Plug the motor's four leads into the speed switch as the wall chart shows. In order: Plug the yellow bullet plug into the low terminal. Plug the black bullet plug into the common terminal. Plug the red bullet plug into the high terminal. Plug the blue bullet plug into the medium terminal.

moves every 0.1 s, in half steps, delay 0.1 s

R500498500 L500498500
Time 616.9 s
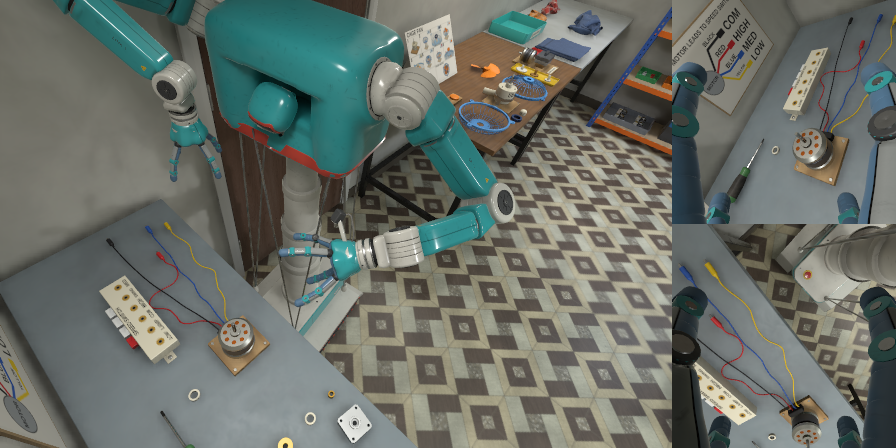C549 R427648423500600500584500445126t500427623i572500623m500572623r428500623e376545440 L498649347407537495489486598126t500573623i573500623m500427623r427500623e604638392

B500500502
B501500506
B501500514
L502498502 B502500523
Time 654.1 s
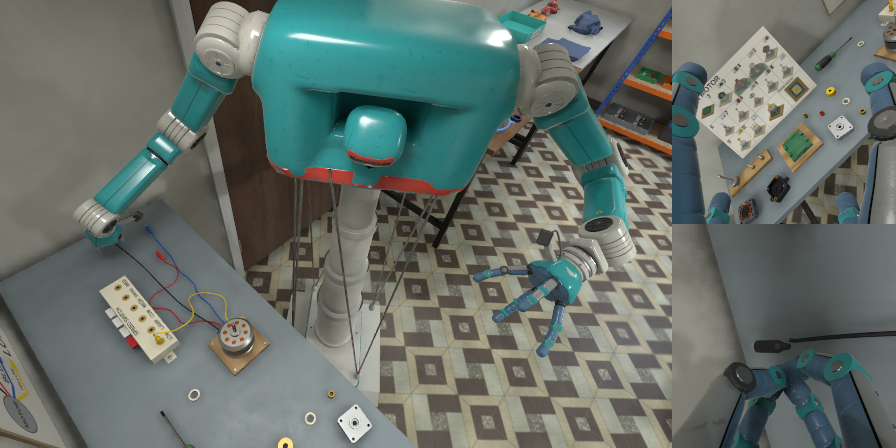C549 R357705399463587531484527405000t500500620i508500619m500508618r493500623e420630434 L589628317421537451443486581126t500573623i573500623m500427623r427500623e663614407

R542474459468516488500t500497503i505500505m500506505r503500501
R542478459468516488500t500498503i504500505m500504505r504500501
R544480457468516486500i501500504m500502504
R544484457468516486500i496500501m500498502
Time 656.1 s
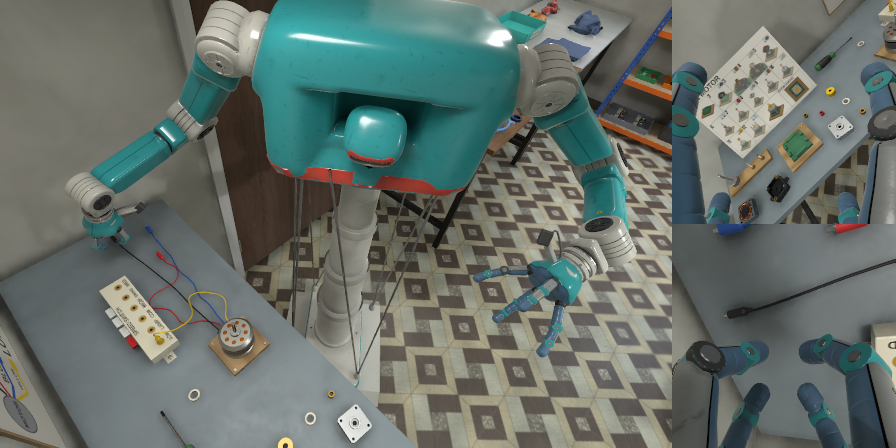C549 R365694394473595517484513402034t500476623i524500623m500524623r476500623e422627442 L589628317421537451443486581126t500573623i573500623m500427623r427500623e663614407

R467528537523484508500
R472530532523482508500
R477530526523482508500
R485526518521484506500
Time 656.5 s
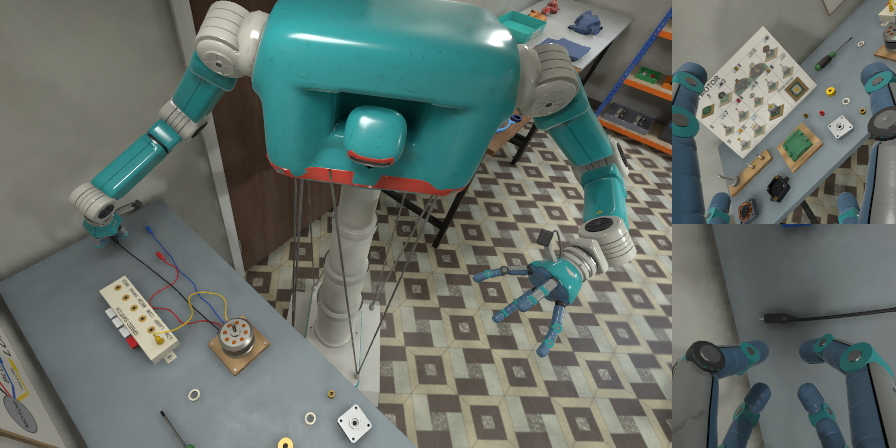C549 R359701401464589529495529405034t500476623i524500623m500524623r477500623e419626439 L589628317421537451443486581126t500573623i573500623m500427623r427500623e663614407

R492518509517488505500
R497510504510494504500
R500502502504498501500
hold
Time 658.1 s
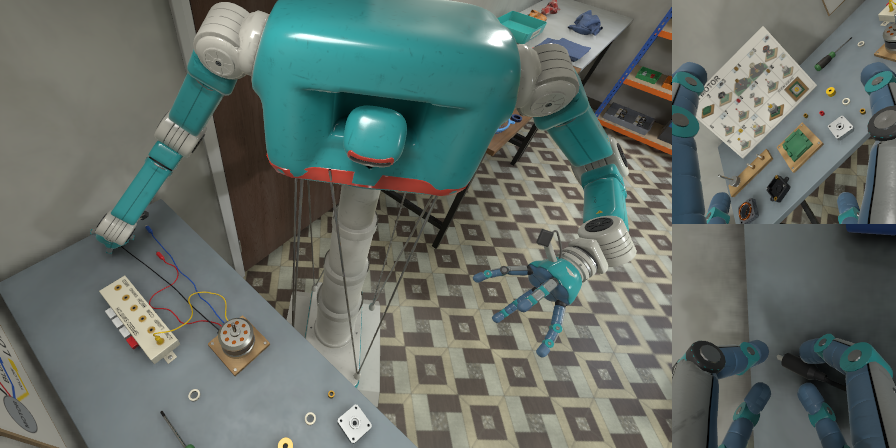C549 R353716409448574542498548412033t500477623i523500623m500523623r477500623e419631429 L589628317421537451443486581126t500573623i573500623m500427623r427500623e663614407

R500506500t500505500i495500500m500495500r505500500
R502506502t500505500i495500500m500496500r505500500
R502506502t500505500i496500500m500496500r505500500
Rt500505500i496500501m500497501r506500500
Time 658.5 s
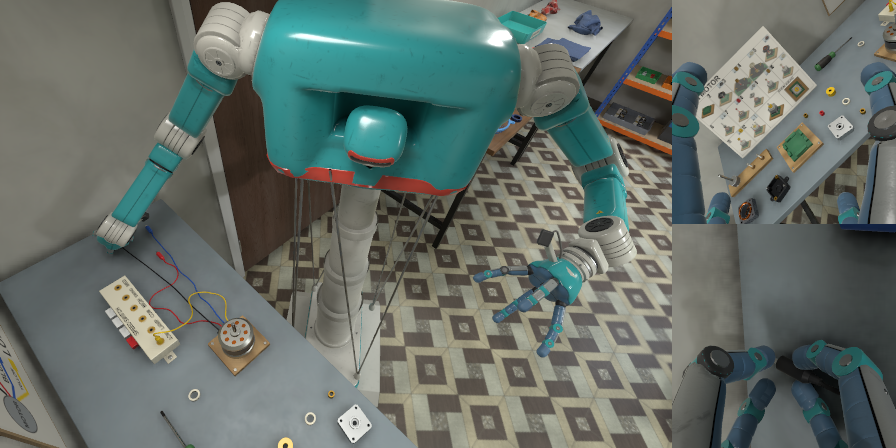C549 R353717409447574541498547412020t500483623i517500623m500516622r483500623e419631428 L589628317421537451443486581126t500573623i573500623m500427623r427500623e663614407

Rt500505500i502500501m500502501r506500500
Rt500505500i502500500r506500500
Rt500505500r506500500
Rt500505500r506500500
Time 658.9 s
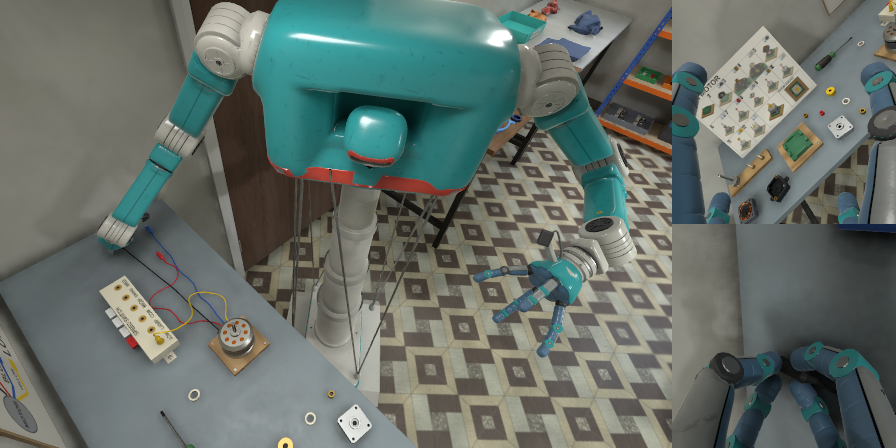C549 R353717408447574541498547412013t500489623i516500623m500515622r489500624e419631428 L589628317421537451443486581126t500573623i573500623m500427623r427500623e663614407

Rt500505500r506500500
Rt500505500r506500499
Rt500504498i496500499m500497499r507500496
R500502502500500500500t500515489i480500489m500480489r523500483
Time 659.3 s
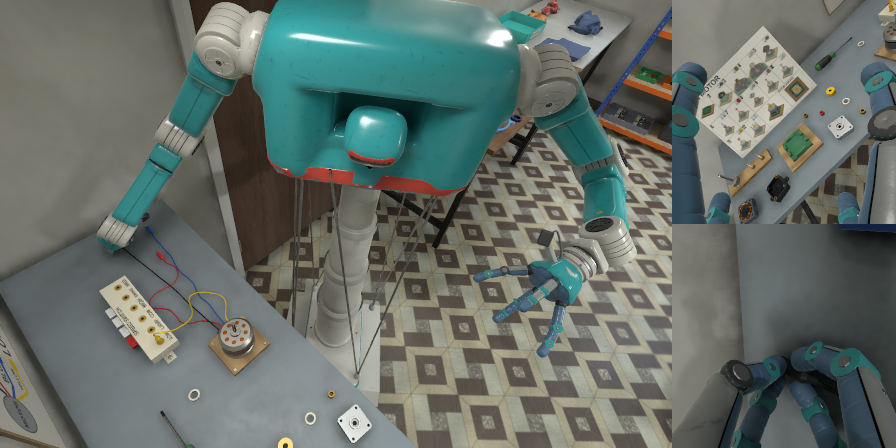C549 R353717408447574541498547412009t500493624i516500622m500516622r493500625e419631428 L589628317421537451443486581126t500573623i573500623m500427623r427500623e663614407

Rt500525479i467500475m500467475r536500466
Rt500528474i463500466m500463467r539500457
Rt500525477i464500467m500465468
hold
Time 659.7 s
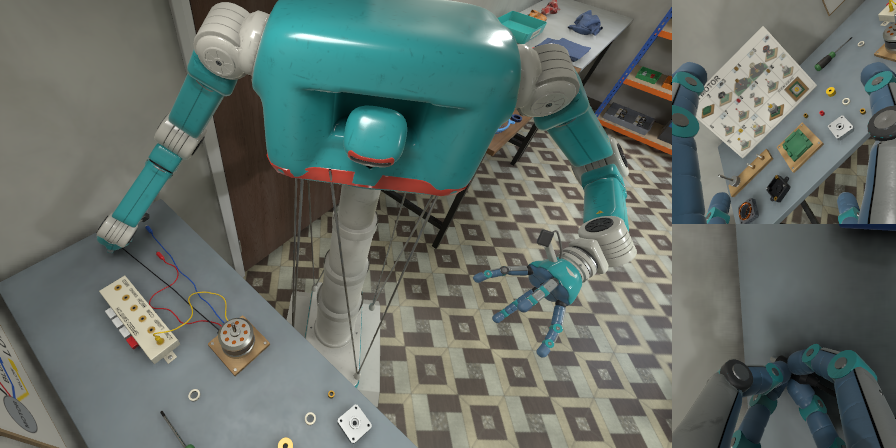C549 R353717408447574541498547412002t500497620i513500621m500513621r494500623e419631428 L589628317421537451443486581126t500573623i573500623m500427623r427500623e663614407

R502500500r538500458
R506494499
R509484493498500498500
R514472488490504496500t500521482i467500472m500467472r536500464
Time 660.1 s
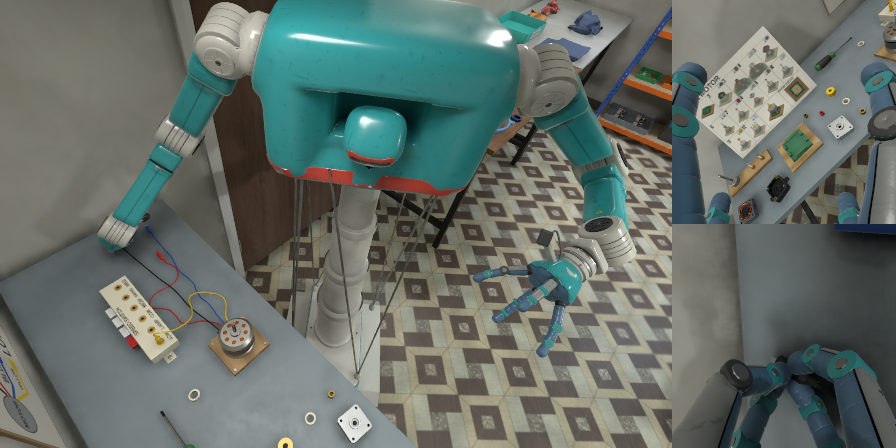C549 R353716408447574541498547412002t500498620i513500621m500513621r495500623e419631428 L589628317421537451443486581126t500573623i573500623m500427623r427500623e663614407

R520464481483510493500t500517487i473500480m500473480r530500473
R529460475475514490500
R532460469469516489500
R534462465468516486500t500518486i471500478m500472478r532500471
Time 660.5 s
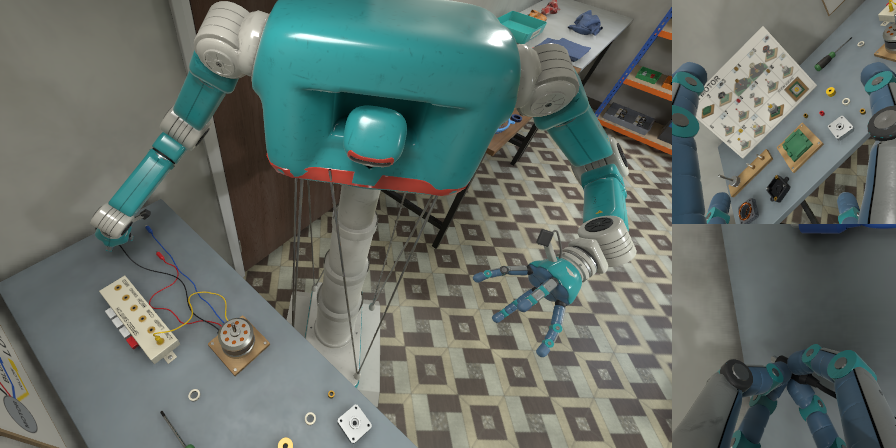C549 R360708402457584531492531405002t500498620i513500621m500513621r494500623e421629438 L589628317421537451443486581126t500573623i573500623m500427623r427500623e663614407

R537464462468516486500t500517487i473500480m500473480r531500473
R538470458468518486500
R538474458468518486500
R540476456468516486500
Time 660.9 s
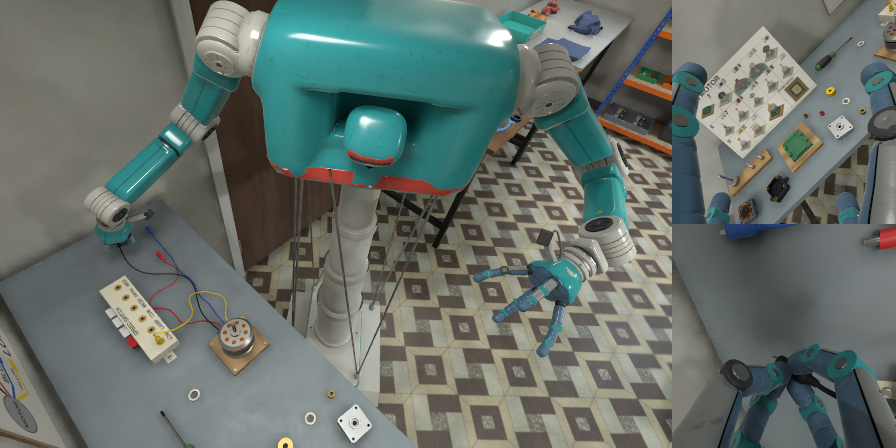C549 R367702394468593517484512402002t500497620i513500621m500513621r494500623e424629441 L589628317421537451443486581126t500573623i573500623m500427623r427500623e663614407

R540480456468516486500
R540484456468516486500
R538486454468518486500
R539488452469518489500
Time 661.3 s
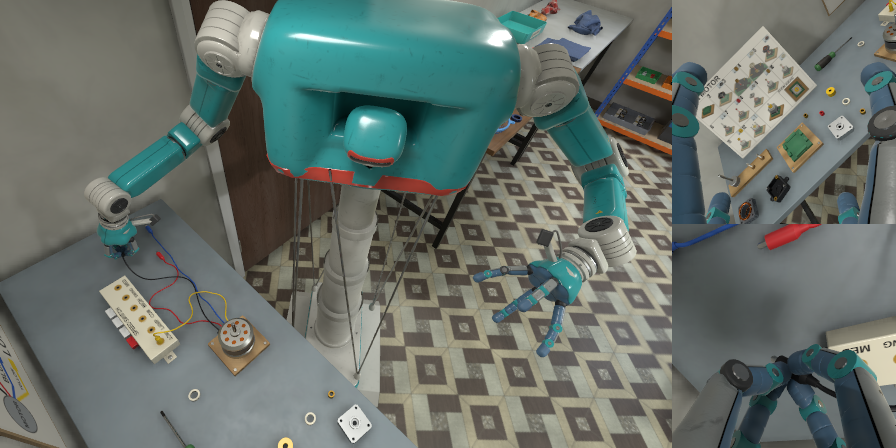C549 R376698384479598497472491404002t500497620i513500621m500513621r494500623e430631443 L589628317421537451443486581126t500573623i573500623m500427623r427500623e663614407

R539490450468516486500
R539494450468516486500
R537496450468516486500
R537498450468516486500
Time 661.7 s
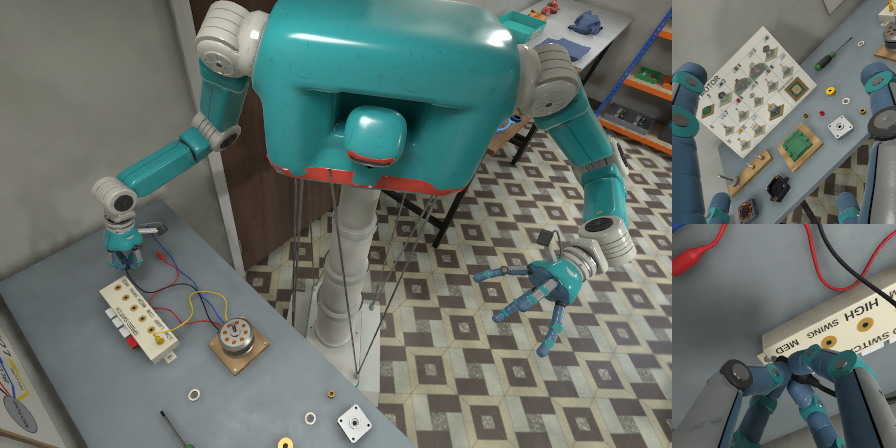C549 R386697372488596473457471415002t500497620i513500621m500513621r494500623e439635442 L589628317421537451443486581126t500573623i573500623m500427623r427500623e663614407

R535500449468516486500e544520481
R534504447468518488500e545520477
R534508447468518488500
R530512446468516486500
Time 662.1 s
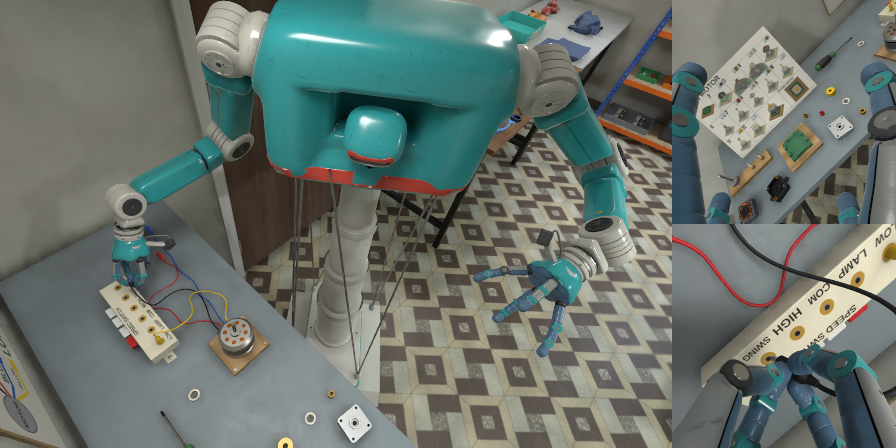C549 R394697360492587452443457430002t500497620i513500621m500513621r494500623e447639438 L589628317421537451443486581126t500573623i573500623m500427623r427500623e663614407

R523514447468516486500
R516516454468516486500
R512516466470516487500
R506512477473514489500
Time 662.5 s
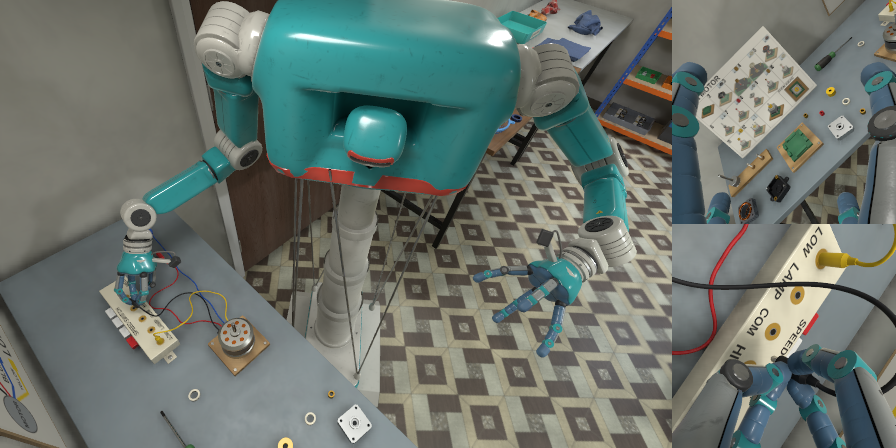C549 R397701349494575434431449449002t500497620i513500621m500513621r494500623e452641433 L589628317421537451443486581126t500573623i573500623m500427623r427500623e663614407

R501506484479512492500
R499502494489506496500
hold
hold
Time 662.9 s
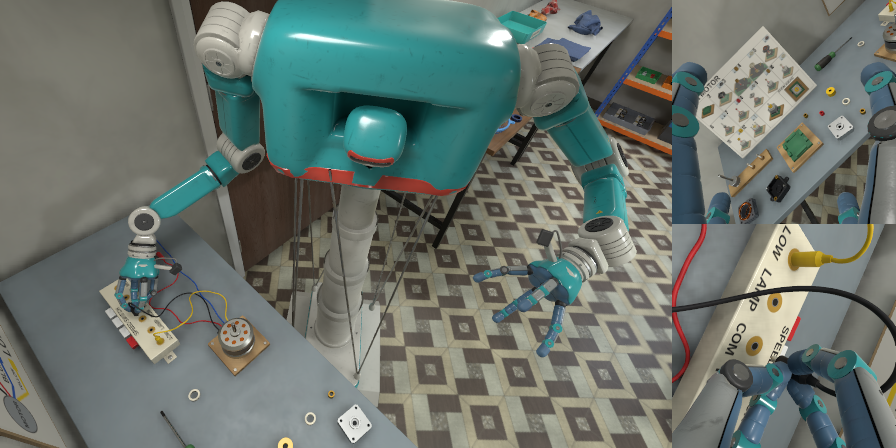C549 R398702347493568427426447458002t500497620i513500621m500513621r494500623e453642432 L589628317421537451443486581126t500573623i573500623m500427623r427500623e663614407

hold
R504504501502500500500
R506510501504500501500
R506514501
R506512501504500499500
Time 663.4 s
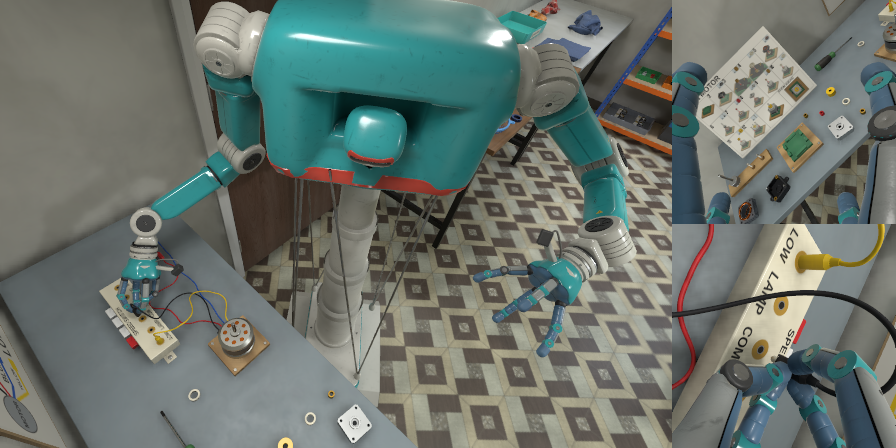C549 R398704347493569428427448457002t500497620i513500621m500513621r494500623e454642431 L589628317421537451443486581126t500573623i573500623m500427623r427500623e663614407

R504510501
R502508500504500499500
R498506500
R496504497
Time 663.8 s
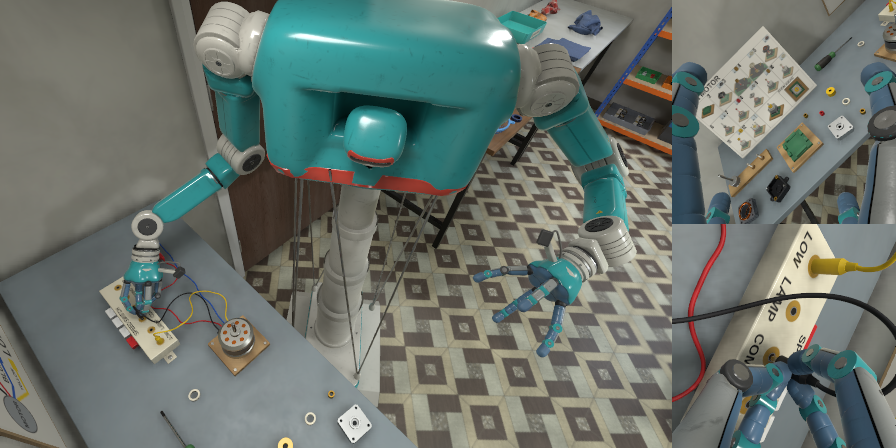C549 R399706347493571430426450455002t500498620i513500621m500513621r494500623e453642430 L589628317421537451443486581126t500573623i573500623m500427623r427500623e663614407

R498506498
R500508500t500518486i471500478m500472478r532500471
R500510502t500520483i468500474m500469474r535500466
R500510502t500523480i466500470m500466470r537500461
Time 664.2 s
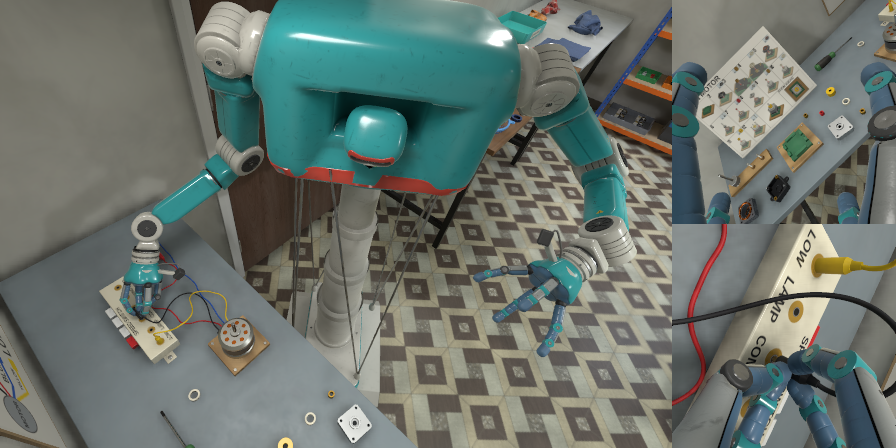C549 R399707347493571430426449456002t500498620i513500621m500513621r494500623e453642430 L589628317421537451443486581126t500573623i573500623m500427623r427500623e663614407

R500510500t500524478i464500467m500465467r538500458
hold
hold
R502512500
R502518500
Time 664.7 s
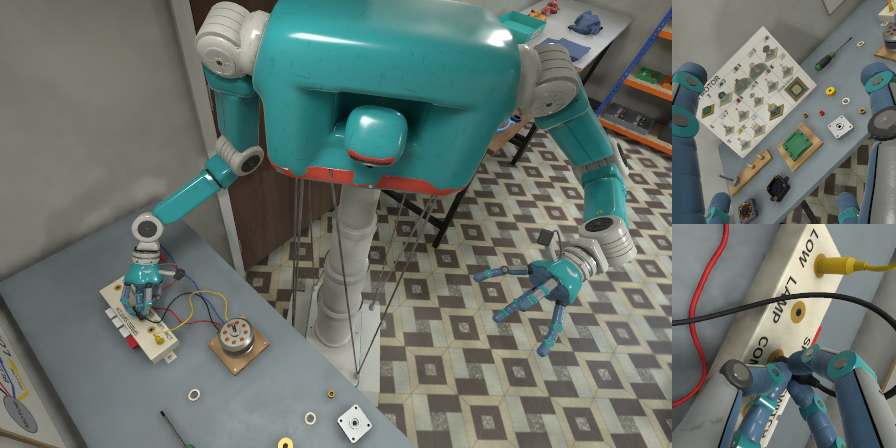C549 R399708347493571430426449456002t500498620i513500621m500513621r495500623e453642429 L589628317421537451443486581126t500573623i573500623m500427623r427500623e663614407

R502522500
R500522500
R500518500t500523479m500465468r538500459
hold
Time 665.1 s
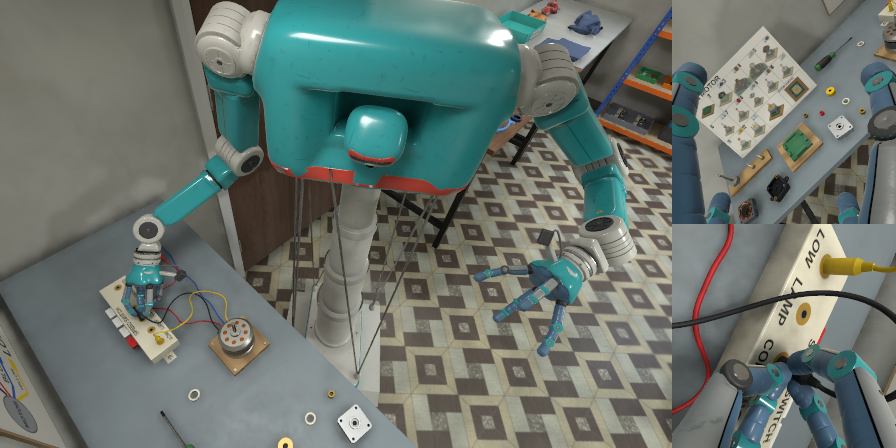C549 R399709347493570429426449456001t500498620i513500621m500513621r495500623e452642429 L589628317421537451443486581126t500573623i573500623m500427623r427500623e663614407

R500516500
R500512500
R500506500
R500502500
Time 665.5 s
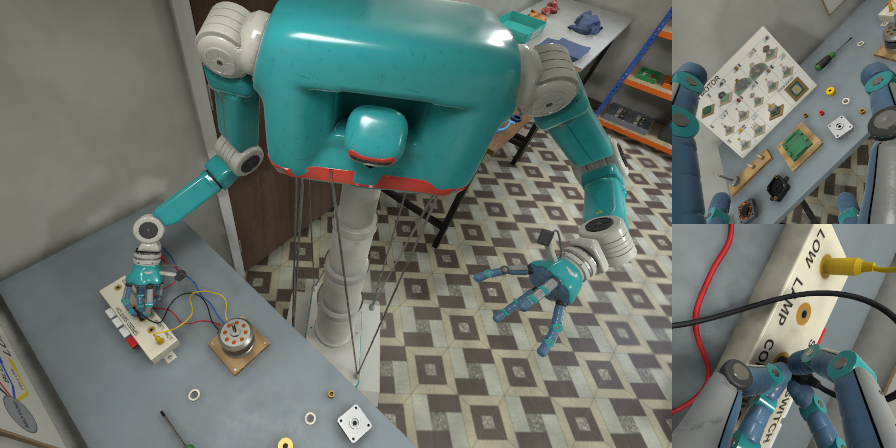C549 R399709347493571430426449456001t500498620i513500621m500513621r495500623e452643429 L589628317421537451443486581126t500573623i573500623m500427623r427500623e663614407

R500498500
R500496500
R500496500500500500500t500522481i467500471m500467471r536500463
Rt500517487i473500480m500473480r531500473
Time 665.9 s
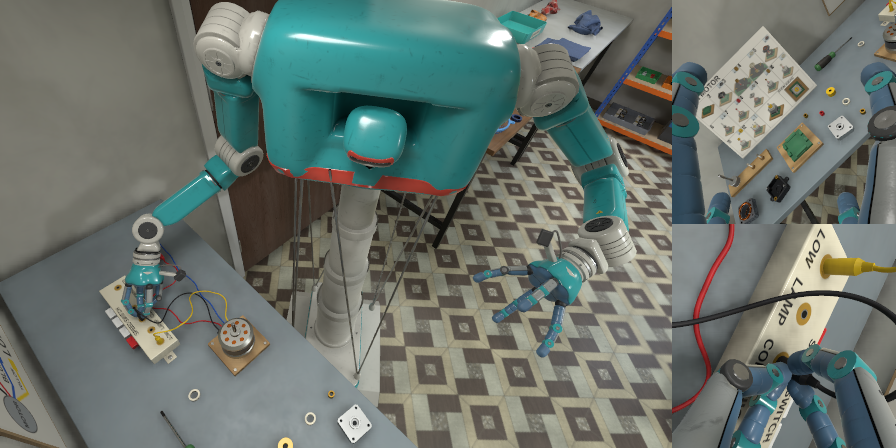C549 R399709347493571430426449455002t500498620i513500621m500513621r494500623e453643429 L589628317421537451443486581126t500573623i573500623m500427623r427500623e663614407

Rt500516488r530500474
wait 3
R500498500t500509495i485500492m500485492r517500489
R500500500t500500499i499500500m500499500r501500500
Rt500499500i501500500m500501500r499500500
Rt500497499i502500499m500502499r498500499
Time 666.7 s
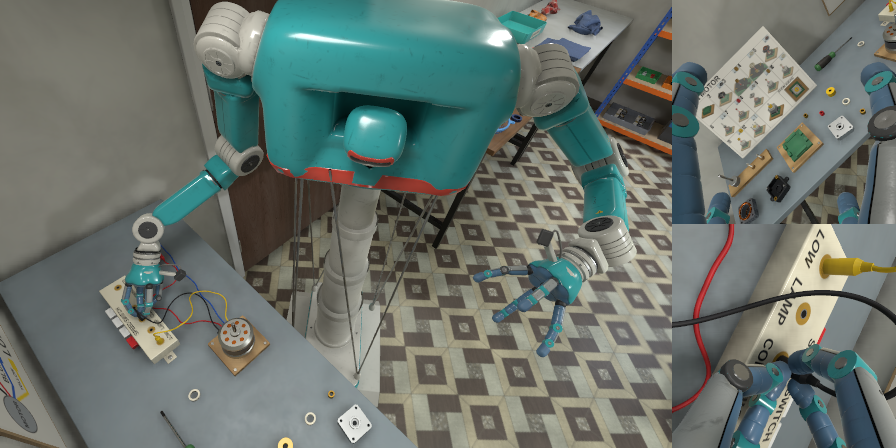C549 R399709348493571430426449455003t500497621i514500622m500514622r493500624e453642429 L589628317421537451443486581126t500573623i573500623m500427623r427500623e663614407

R500498498t500497499i503500499m500503499r498500498
R500496498t500490500i508500500m500508500r489500499
R500494498t500485502i515500501m500515501r485500500
R500492502t500486503
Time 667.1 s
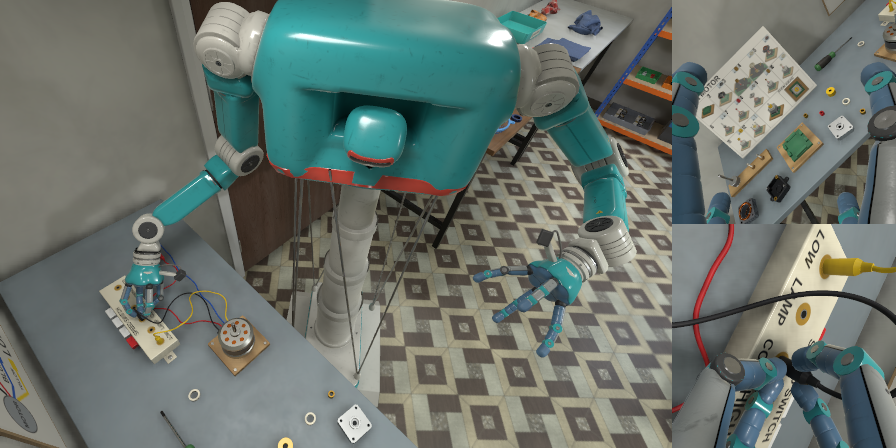C549 R399709347493571430426449455018t500488621i520500621m500520622r487500622e453642429 L589628317421537451443486581126t500573623i573500623m500427623r427500623e663614407

R501488508i505500501m500505501r489500501
R500484514t500494501i498500501m500498501r491500501
R501480516i495500501m500495501r497500501
R501476520t500499500r501500500
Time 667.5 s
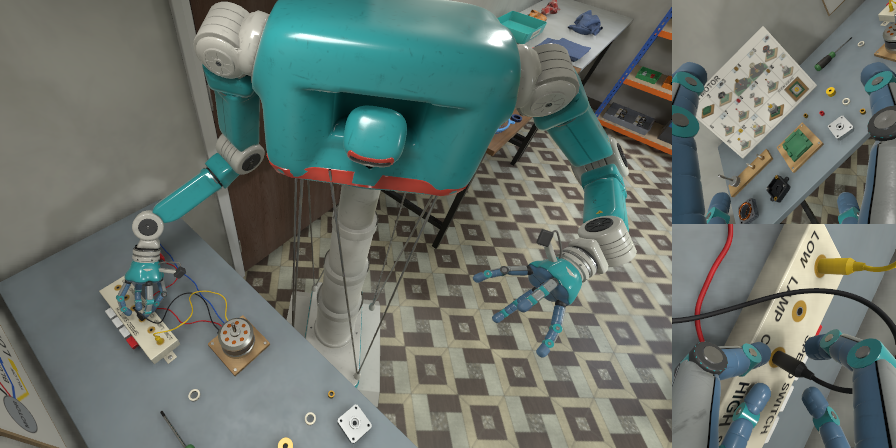C549 R399706349493571430426449455037t500477623i527500623m500527623r474500623e454642432 L589628317421537451443486581126t500573623i573500623m500427623r427500623e663614407

R500476524508496503500r502500500
R499476526515490507500e503494517
R499478526523484510500
R499480526529482511500
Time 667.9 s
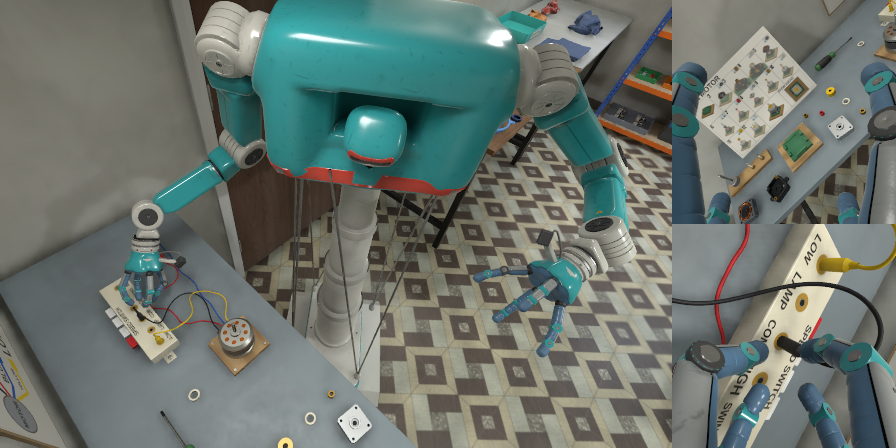C549 R399702354494575434429450450035t500476623i524500623m500524623r476500623e454641435 L589628317421537451443486581126t500573623i573500623m500427623r427500623e663614407

R499482526531482511500
R499482528531480511500
R501484529531480511500
R499486528531480511500
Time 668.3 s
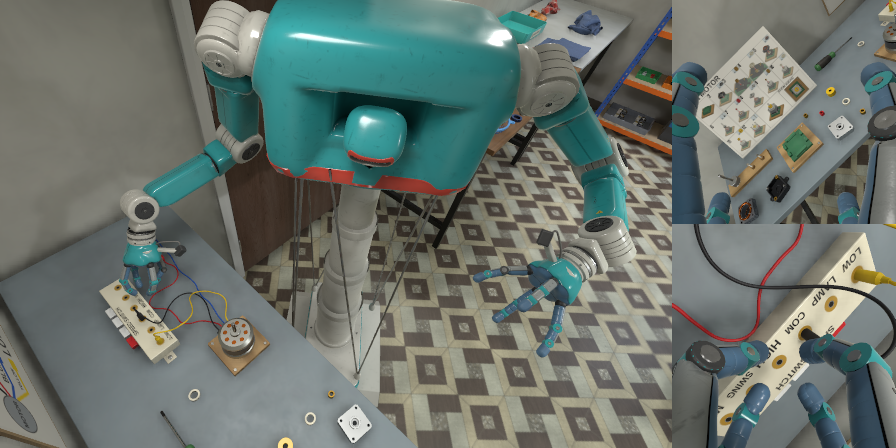C549 R399699360495587451442458431034t500476623i524500623m500524623r476500623e451639439 L589628317421537451443486581126t500573623i573500623m500427623r427500623e663614407

R499488530531482511500
R499490530531482511500
R499492530531480511500
R499494530529480511500
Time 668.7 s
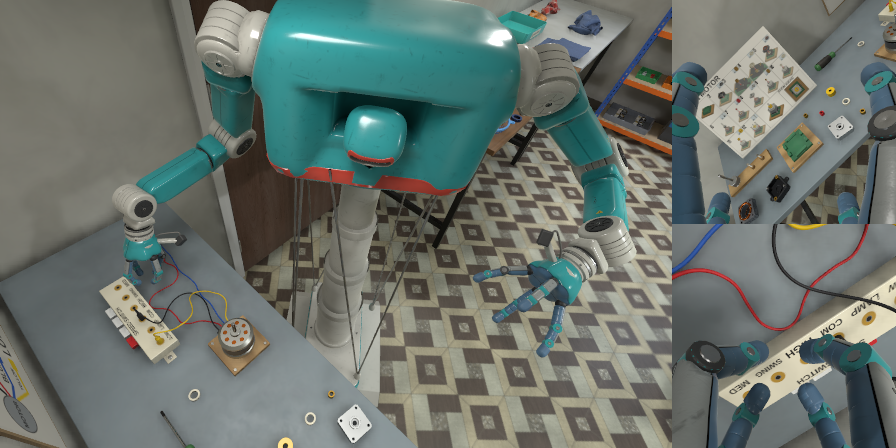C549 R399697368491596474458473414034t500476623i524500623m500524623r476500623e445637441 L589628317421537451443486581126t500573623i573500623m500427623r427500623e663614407

R499494530531480511500
R501496531531482511500
R501500531530482513500
R499502530530480513500
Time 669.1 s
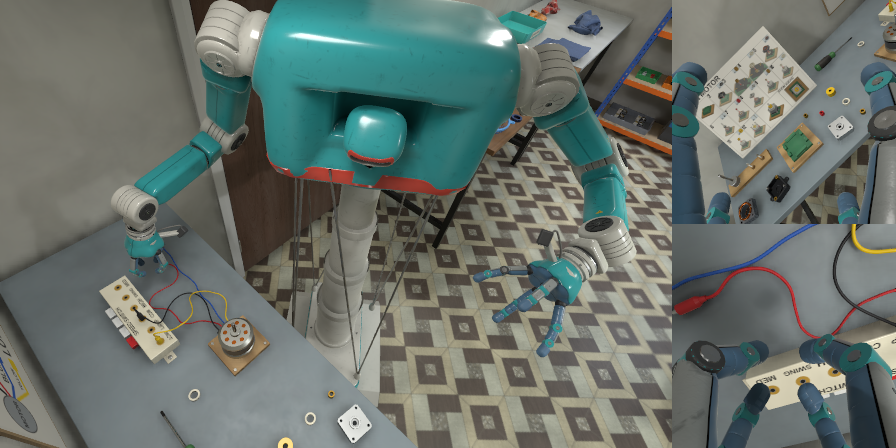C549 R399696374485599492471488405034t500476623i524500623m500524623r476500623e441636442 L589628317421537451443486581126t500573623i573500623m500427623r427500623e663614407

R499502530531480511500
R499506530531482511500
R499510530531482511500
R499512528531480511500
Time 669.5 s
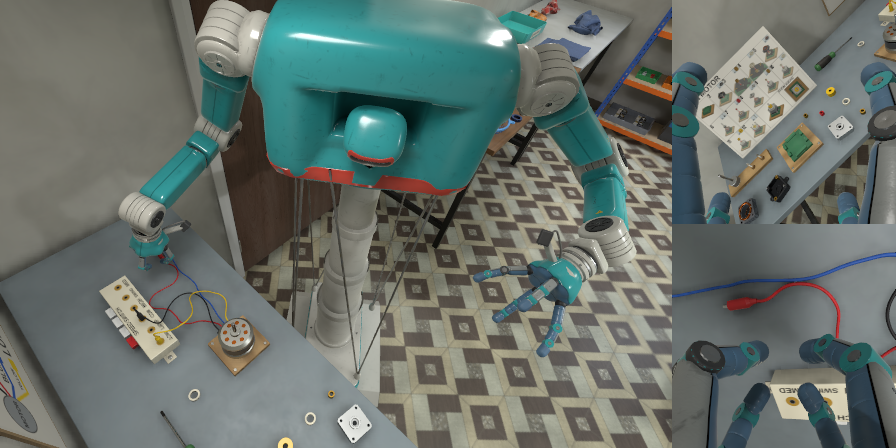C549 R398697381476596511485507401034t500476623i524500623m500524623r476500623e437635442 L589628317421537451443486581126t500573623i573500623m500427623r427500623e663614407

R500516524531480511500
R501520520531482511500
R500518512525484510500
R501514506519488507500
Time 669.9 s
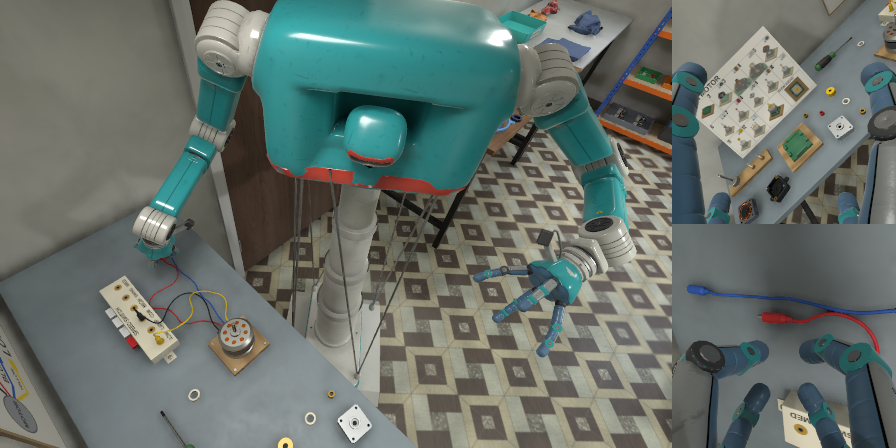C549 R398701387464589528497529404034t500476623i524500623m500524623r476500623e434634440 L589628317421537451443486581126t500573623i573500623m500427623r427500623e663614407

R500508502510494504500
hold
R500498502500500500500
hold
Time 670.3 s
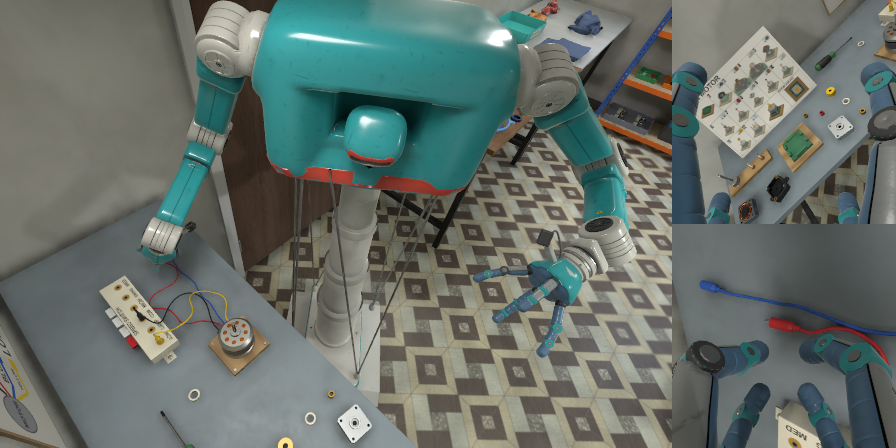C549 R398703388459585534501537407034t500476623i524500623m500524623r476500623e433635438 L589628317421537451443486581126t500573623i573500623m500427623r427500623e663614407

R500500502i499500500m500499500
R492504509504500503500t500505498i492500497m500492497r507500497
R484508520505500505500t500502500i498500500m500498500r502500500
R479512525507502509500t500506498i491500497m500491497r508500497
R479518529508502512500t500499501i502500501m500502501r499500501
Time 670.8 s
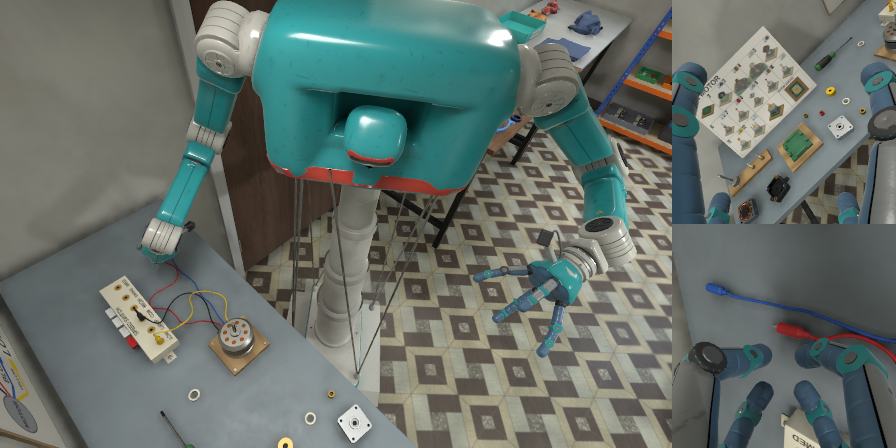C549 R395705391457583536500540408027t500479622i520500622m500520622r479500622e433635438 L589628317421537451443486581126t500573623i573500623m500427623r427500623e663614407

R484526524508502510500
R486532520508502510500
R492536513508502510500r498500501
R495534505507500507500
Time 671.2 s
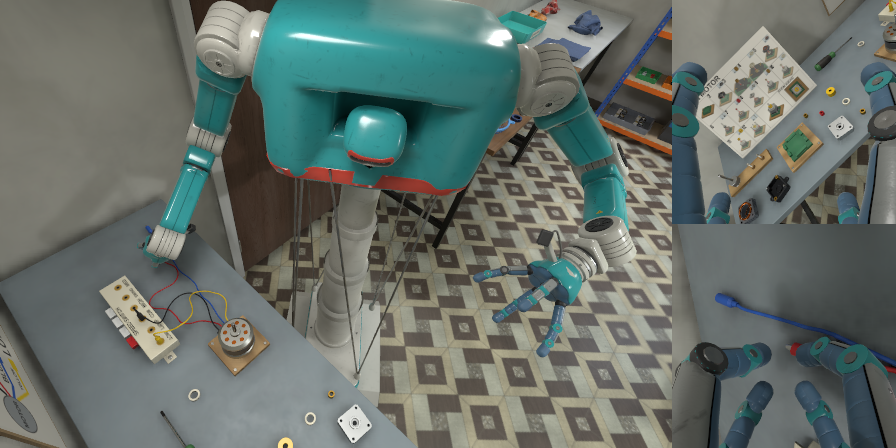C549 R391713396451576543494546412029t500478623i521500623m500521623r479500623e433636435 L589628317421537451443486581126t500573623i573500623m500427623r427500623e663614407

R498522502
R500512500t500504500i496500500m500496500r504500500
R502508502t500505500m500495500
R502506502t500505500i495500500m500495500r505500500
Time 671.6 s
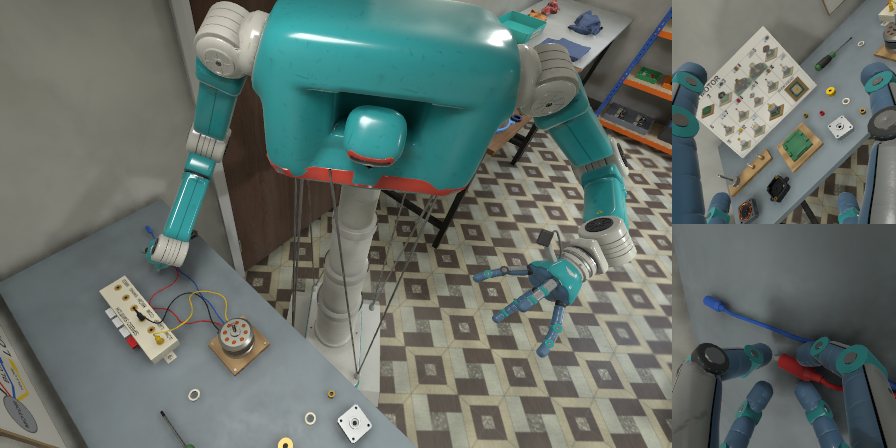C549 R391716396450574544494547412023t500481623i519500623m500518623r481500623e434637432 L589628317421537451443486581126t500573623i573500623m500427623r427500623e663614407

R500504500t500505500i496500500m500496500r505500500
R498504500t500505500i499500500m500501500r505500500
Rt500505500i502500500r505500500
Rt500505500r505500500
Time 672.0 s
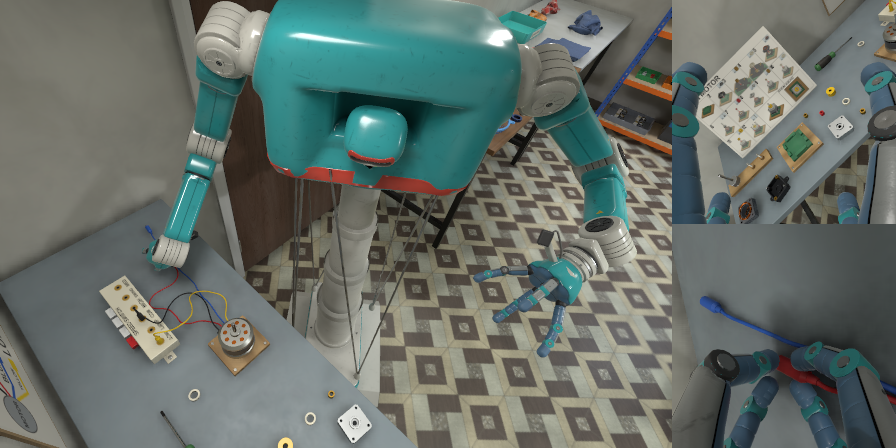C549 R391717396450574544494547412015t500488623i516500622m500515622r486500623e434637432 L589628317421537451443486581126t500573623i573500623m500427623r427500623e663614407

Rt500505500i502500501m500502501r505500500
Rt500505500r505500500
Rt500505500r506500500
Rt500505500r506500500
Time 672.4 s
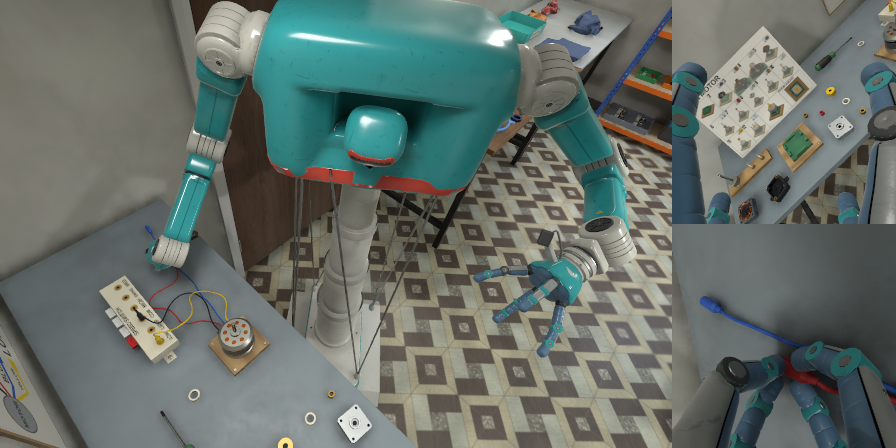C549 R391717396450575544494547412009t500493624i516500622m500515622r491500624e434637432 L589628317421537451443486581126t500573623i573500623m500427623r427500623e663614407

Rt500506500r507500500
Rt500501499r509500501
Rt500502498i501500501r510500499
Rt500510495i492500497m500492497r515500491
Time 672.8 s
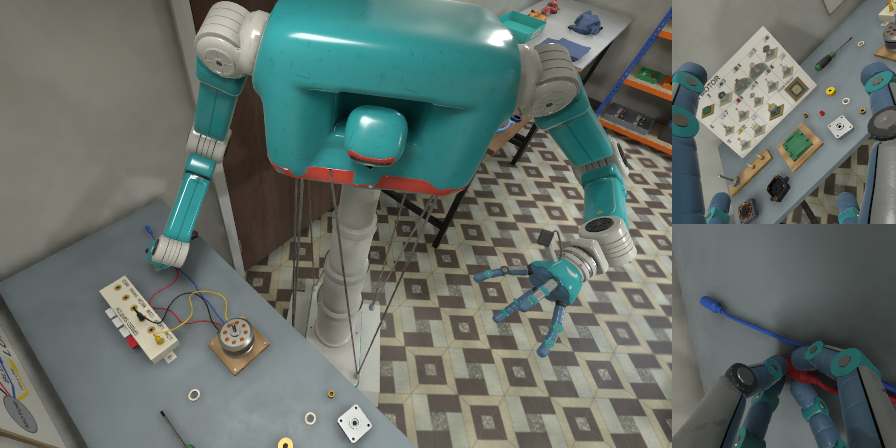C549 R391717396450574544494547412009t500493624i517500623m500516623r493500628e434637432 L589628317421537451443486581126t500573623i573500623m500427623r427500623e663614407

R500504502r514500489
hold
hold
Rr514500492
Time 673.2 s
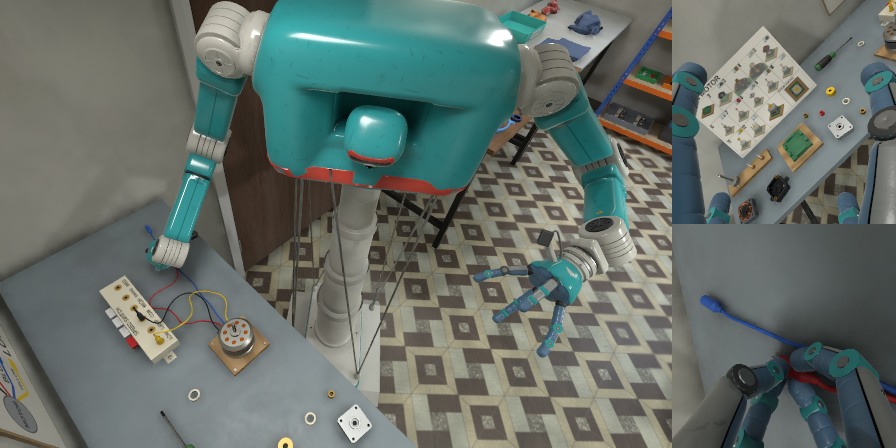C549 R391717396449574544494547412004t500496624i515500622m500514622r493500626e434637432 L589628317421537451443486581126t500573623i573500623m500427623r427500623e663614407

R502496500
R502486498498502500500
R503472494492506497500
R505462493485508495500t500508495i493500496m500493496r516500491
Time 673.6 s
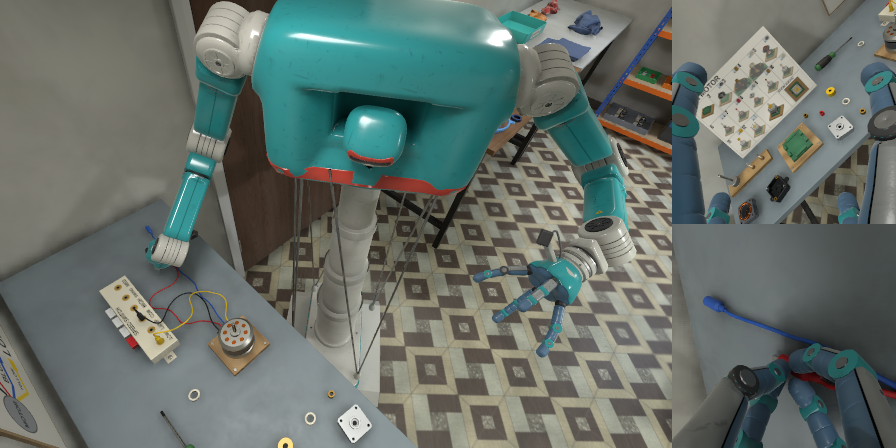C549 R391714395451576543492545411003t500497623i514500622m500513622r492500626e434637433 L589628317421537451443486581126t500573623i573500623m500427623r427500623e663614407

R504460489475512492500t500509495i491500496m500491496r518500491
R502462488469516489500t500509494i490500495m500490495r519500489
R503464484468518488500t500510494i489500494m500489494r520500488
R503464482468518488500i488500494m500488494r521500487
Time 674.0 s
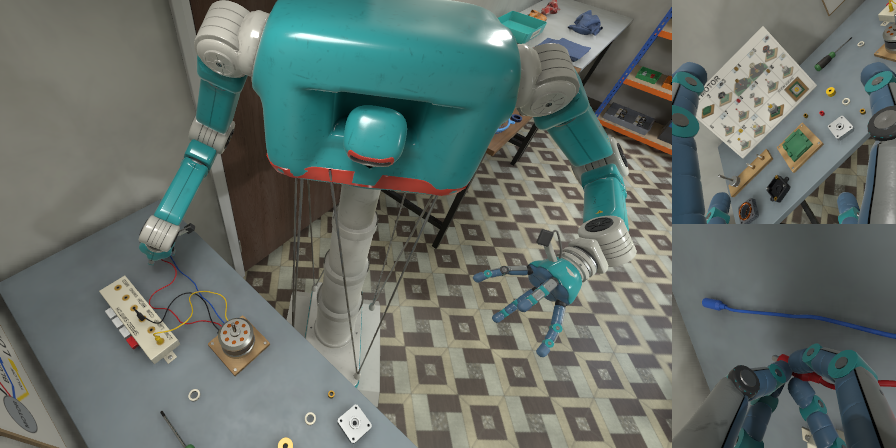C549 R392707393460586532487530405002t500499623i514500622m500513622r493500626e434635439 L589628317421537451443486581126t500573623i573500623m500427623r427500623e663614407

R502468478468516488500t500511494i486500493m500486493r523500486
R500470476468516488500t500512493i485500492m500485492r524500485
R499474473468518488500t500512492i484500491m500484491r525500484
R499476471468518488500t500513491i483500490m500483490r526500482
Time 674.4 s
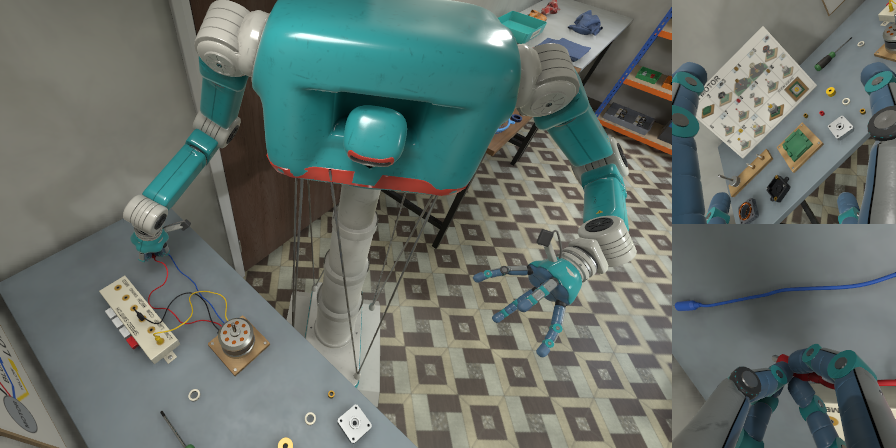C549 R393700387473595512474505403001t500499622i514500622m500513622r493500626e437633445 L589628317421537451443486581126t500573623i573500623m500427623r427500623e663614407

R499480469468516488500i482500489m500482489r527500481
R498484467467516490500t500514490i481500488m500480488r529500480
R498488465466518488500t500515489i480500487m500479487r530500478e521508498
R496490465466518488500i478500486m500478486r531500477e519510493
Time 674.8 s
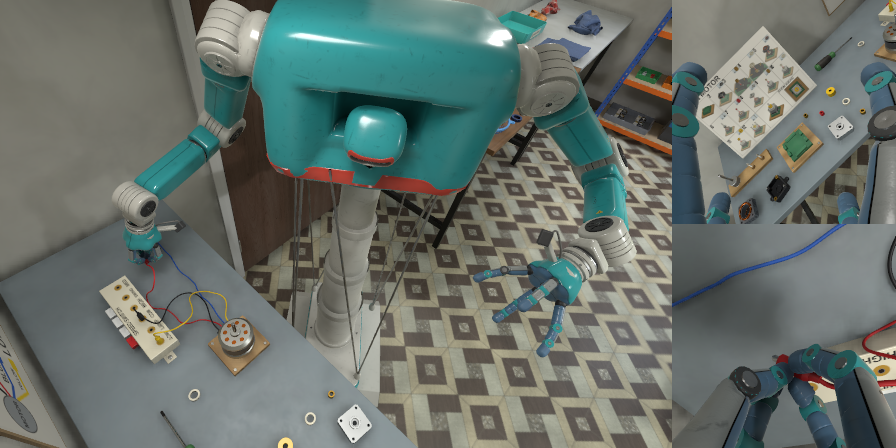C549 R393697380480598494464487408000t500500622i514500622m500513622r493500626e439634446 L589628317421537451443486581126t500573623i573500623m500427623r427500623e663614407

R496494465468516488500t500516488i477500485m500477485r532500476
R496498465468516488500i476500484m500476483r533500474
R496502465468516488500t500517487i476500483m500475483r534500473
R494504464468518488500t500518486i475500482m500474482r535500472
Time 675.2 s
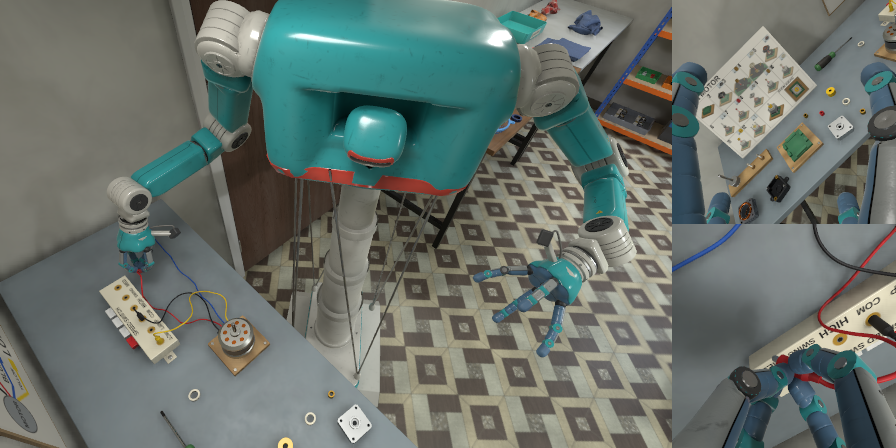C549 R392696371488594469449467420000t500500622i513500622m500514622r493500626e444636444 L589628317421537451443486581126t500573623i573500623m500427623r427500623e663614407

R494506464467518490500t500519485i474500481m500473480r536500470
R496508465467516490500i473500480m500472479r536500469
R496510467468516488500t500520484i472500479m500471478r537500468
R496512467466518488500
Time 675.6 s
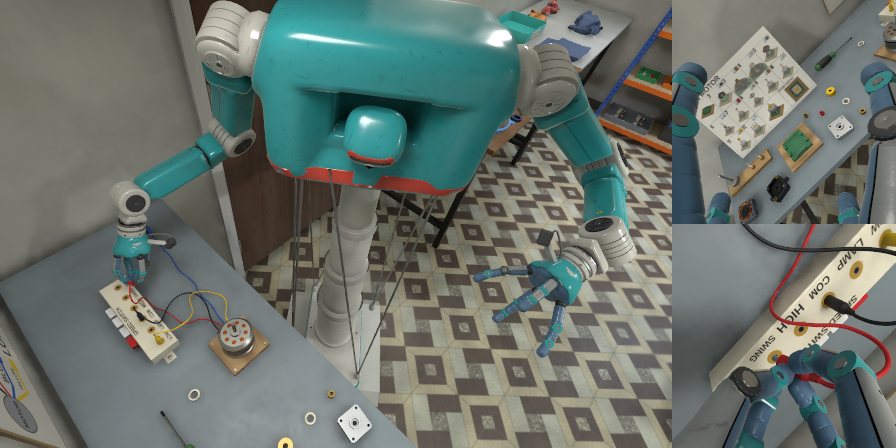C549 R391698364491587451438456435000t500500622i513500622m500514622r493500626e446637442 L589628317421537451443486581126t500573623i573500623m500427623r427500623e663614407

R496516467466518488500
R497516469469516489500
R498514475473514491500
R496508485479512494500
